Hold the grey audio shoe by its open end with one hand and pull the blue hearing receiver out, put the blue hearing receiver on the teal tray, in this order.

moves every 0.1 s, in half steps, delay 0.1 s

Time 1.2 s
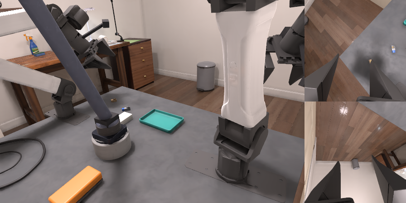C526 R583559379494582557401487510075 L457548434551582526481540410075

hold
R491500503500496500500 L500500497503506503500
R476500507500488500495 L499500493506512506495
R452502513501476499500 L496498487513524510500
R426504521500464497496 L493496481519538515497
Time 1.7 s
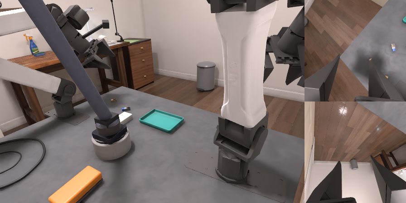C526 R581559379492582557401487505070 L457548434550583525476541412070

R405504525502456496500 L491494476526550519500
R395504526502450496496 L489494471529556522496
R391504525503448497500 L489494469532558522500
R388506525501446499496 L489494469534558521496
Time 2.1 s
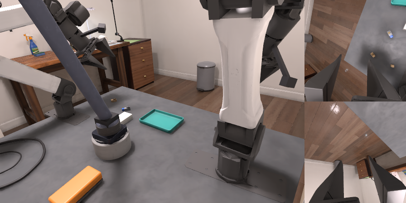C526 R561560385476582552405490472062 L455547428547585524441551437063

R389506523500448497500 L489496471535558519500
R386504523502448496496 L489496471535558519497
R391504525503448497500 L491496473535558516500
R392506526503448497497 L492494472535558516496
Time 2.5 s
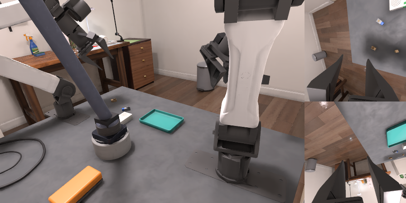C526 R543561389462582544417492445054 L454547423547585525420552470056

R395510526503448497500 L491496470535558513500
R395508529503448497496 L491494470537558512496
R396508530503448497500 L489494471538558511500
R395508532506448497496 L491492470539558509497
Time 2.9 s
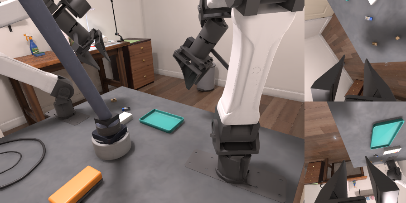C526 R523562394450581530440493420047 L452546418549583526413547515048

R395512529506448497500 L491494470539556509500
R398512526504448499497 L489494471539556506496
R398516526504450499500 L489494474541554505500
R395520526506450500496 L489492474541554502496
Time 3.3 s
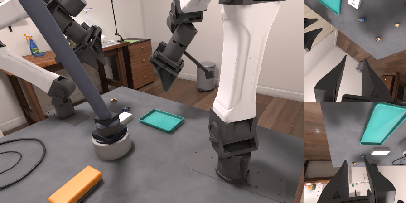C526 R501565400443581513473497404040 L450545411557578526428532562041

R393522525504452502500 L491492473541554502500
R393522527503454500500 L489492471540554501500
R403522526503460500500 L489494474538548499500
R415522521501468501500 L491496479534542501497
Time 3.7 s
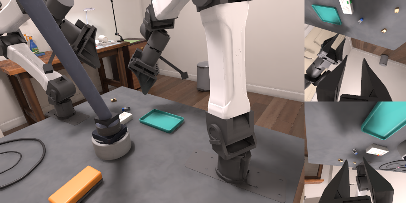C526 R484568404442581500499499400036 L449544407565572524452516586037

R437520513500478503500 L493496481527532499500
R455516508499488501497 L495498486517522498500
R473512504500494500497 L495498491509512497500
L497498497503504500500
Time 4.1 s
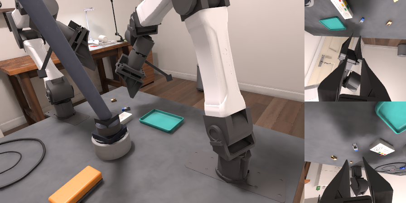C526 R474571407442581493511500401033 L448543403571567521471501596034

R494502503500498500500
R496502501
hold
hold
hold
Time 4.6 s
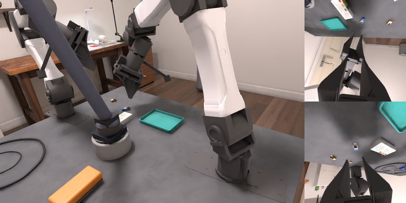C526 R473572407442581493512500401033 L448543403571567521472500596034

R496512498497500500500
R492524497496500501497
R487538495496500501500
R485548493493500501500
R486548494
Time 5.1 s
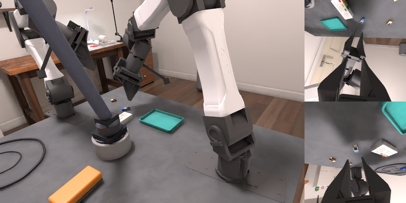C526 R472575407441580492512499401030 L448543403571567521472500596034

R490544496496502501500
R496532496
R496522496497500500497
R497514497497500500497
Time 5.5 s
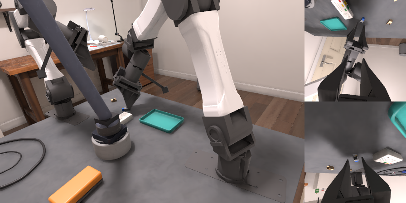C526 R470582407441580491511497401030 L448543403571567521472500596034

R497508497
hold
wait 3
R496506498499500501495
hold
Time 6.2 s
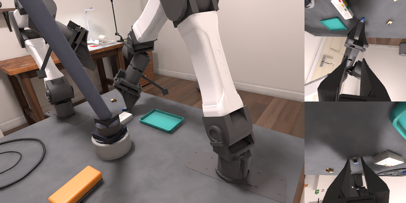C526 R470583406441580490511496401027 L448543403571567521472500596034

R497506497499500501496
hold
R497506494497498500496
hold
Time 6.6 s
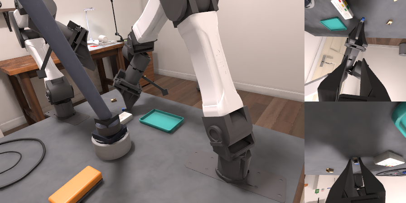C526 R470584407440580491511497401019 L448543403571567521472500596034

R497504497497500500496
hold
R497502500500500500497
hold
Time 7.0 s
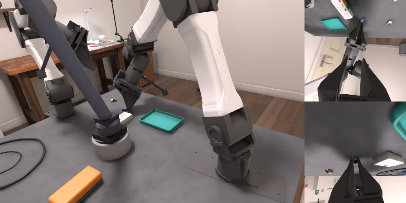C526 R470584406441580490511496401011 L448543403571567521472500596034

hold
R497500500 L500500500
R500488500500500503500 L504508499
R501472499500498506500 L513516496500500503500
R503450494497494514500 L526528495501502504500
R509434495497492525500 L535536494
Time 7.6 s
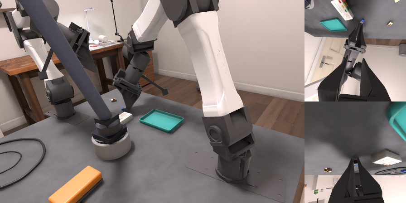C526 R470582405440579488512495401011 L449545403570568521471500596034

R517432495496492534500 L541542494500504503500
R519438493496492537500 L544544491500504503497
R520450489495490535500 L545544492500504503500
R520458486494490534500 L543546492501506501500
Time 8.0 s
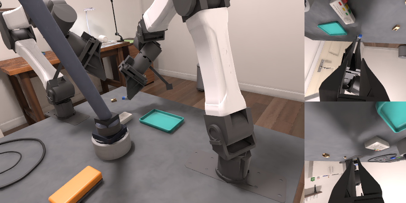C526 R473570404424563481520495402011 L457554401569570520473499596031

R521464488494492531500 L540542498503504503500
R519466490495492530500 L537536498503504503500
R513470496498494524500 L530526499
R506478500498496518500 L521520502
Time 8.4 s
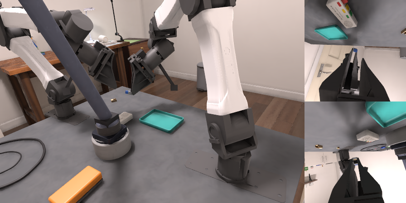C526 R477565402416549475526495404011 L464560401568570520474498596031

hold
R501498501 L506504500
hold
L501504501
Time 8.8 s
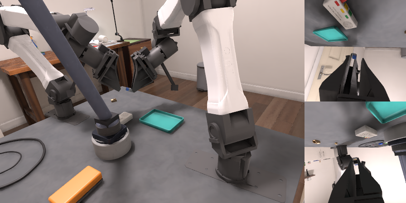C526 R477563402414544474527496404011 L466561401568570520475498597031

L501502501500502500497
L507504502500504500500
L517504503500504500496
L525506506501504499500
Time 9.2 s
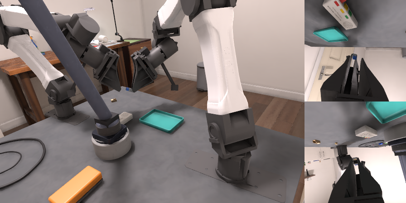C526 R477563402414544474527496404011 L467562401568571519476498597024

L530510508503504500500
L527510508503504500500
L520508506
L510506502500502500500
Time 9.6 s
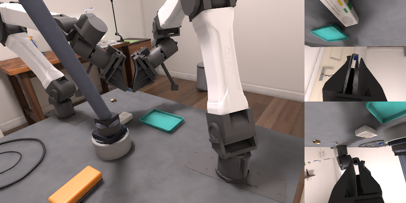C526 R477563402414544474527496404011 L471563402569570518478496597024

hold
hold
hold
L501504504500500500495
L501506507
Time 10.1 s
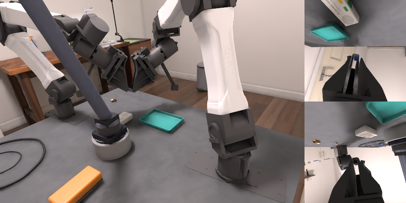C526 R477563402414544474527496404011 L472563402569570518478497598024

hold
L500502503500502500496
hold
L500500500500500500496
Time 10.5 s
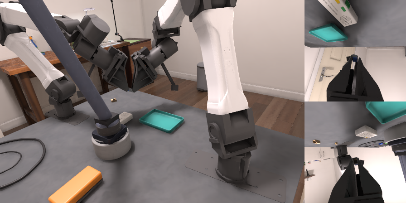C526 R477563402414544474527496404011 L472564403569570518478496598015

hold
L500502503500500500497
hold
hold
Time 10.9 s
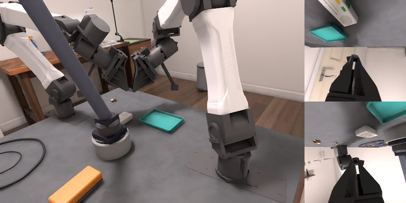C526 R478563402414545474527496404011 L472564403569570517479497598009

R508508503500502497500 L494504500500500503500
R515514505500502492500 L489508500500502506497
R521520505500502489500 L484510501501502507500
R527526505500502486500 L480512500501502510500
R531528506502502484500 L477512500501502510500
R534530506500504483500 L472512499500502511500
R534532506499504482500 L466510496
R527526505 L463504494501502510500
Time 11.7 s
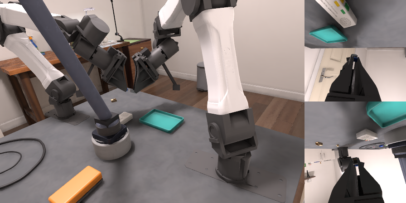C526 R480565403416549476526496403011 L470564403567572517479497598009

L469498491
L475494494
L485492495
hold
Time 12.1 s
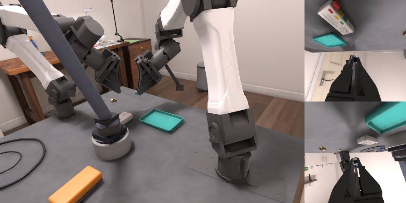C526 R482567403418551476525495403011 L465564401565574517480495598009

hold
L500496500500500500500
hold
L497496497
R499510501502502490500 L480496491
R490514504502504484500 L462496489
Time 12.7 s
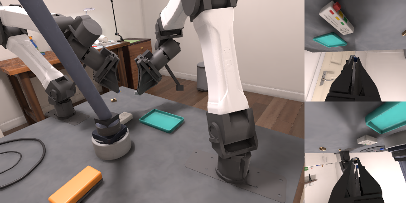C526 R482567403418551476525495403011 L464564401565574517481495598009

R479518507505508476500 L448498486
R467520506506508472500 L447502488501498501500
R462524506508508468500 L455506491
R463530508508510468500 L468506495503498503500
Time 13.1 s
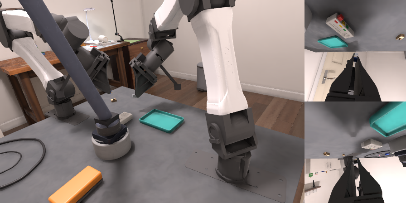C526 R478571404424562480520494402011 L456563399565574516481496598009

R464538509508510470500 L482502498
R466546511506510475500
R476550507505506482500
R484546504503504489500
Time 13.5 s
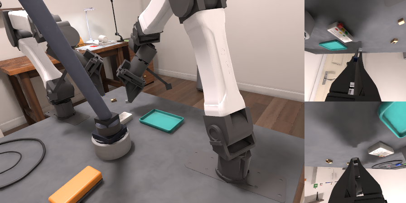C526 R472577406436576488513495401011 L452564398564575517481494598009

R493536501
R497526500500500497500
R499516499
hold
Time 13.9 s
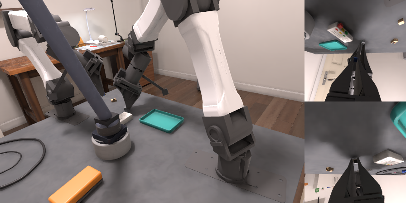C526 R469583406440579490511497401011 L452564398564575517481494598009

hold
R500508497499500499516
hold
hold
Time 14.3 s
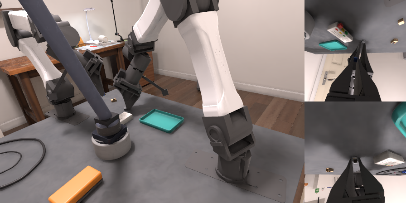C526 R469584407440579490511496401027 L452564398564575517481494598009

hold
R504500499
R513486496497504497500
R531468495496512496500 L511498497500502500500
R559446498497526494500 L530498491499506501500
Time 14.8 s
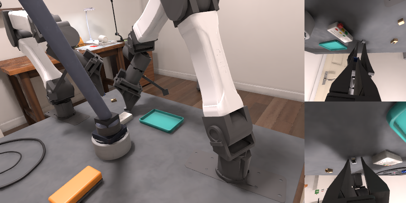C526 R471583406441580490510495401027 L452564398564575517481494598009

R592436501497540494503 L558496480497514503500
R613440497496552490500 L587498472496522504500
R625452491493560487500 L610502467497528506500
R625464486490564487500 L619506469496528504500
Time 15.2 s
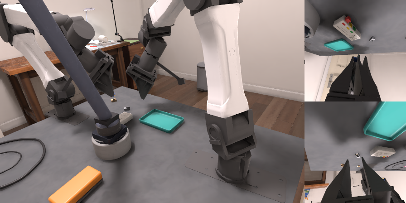C526 R488572406444582504483493402030 L463564394563577510490495599009

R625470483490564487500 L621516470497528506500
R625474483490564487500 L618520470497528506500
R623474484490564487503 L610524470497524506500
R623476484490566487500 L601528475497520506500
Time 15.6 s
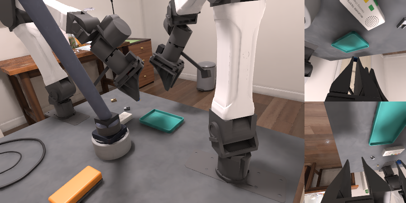C526 R511566404456587520444491418033 L485567388560580497508497600009

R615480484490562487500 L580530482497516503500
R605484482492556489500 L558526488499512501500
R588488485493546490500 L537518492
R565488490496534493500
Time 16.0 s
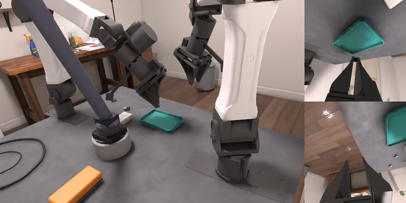C526 R532563402473592530416493446033 L498572384558581491517499599009

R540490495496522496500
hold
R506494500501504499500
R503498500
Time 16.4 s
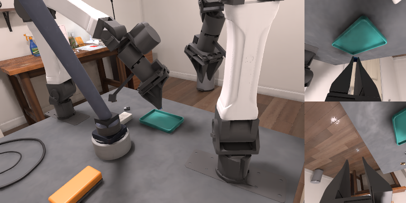C526 R539562401479593531410494456033 L499573384558581491517499599009

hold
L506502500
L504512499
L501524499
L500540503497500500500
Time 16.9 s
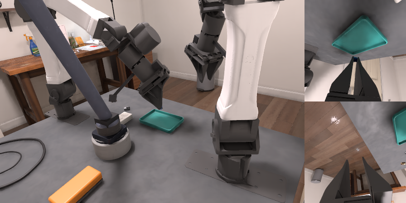C526 R539562401479593531410494456033 L500574384558581491517499598009

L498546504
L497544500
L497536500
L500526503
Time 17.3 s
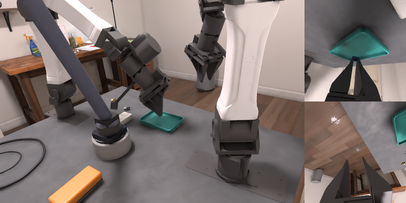C526 R539562401479593531410494456033 L499581384558581490517500598009

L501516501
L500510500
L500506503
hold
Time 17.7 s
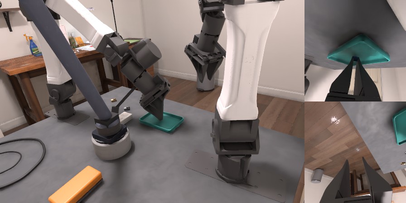C526 R539562401479593531410494456033 L500584384558581490517500599009

hold
L499504501499500501514
hold
hold
hold
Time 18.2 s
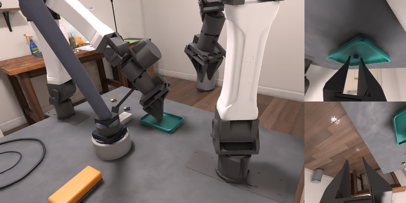C526 R539562401479593531410494456033 L500584384558581489517501599023

L499496501501500501500
L496478501501500504500
L491450505501500510504
L482420504502500517500
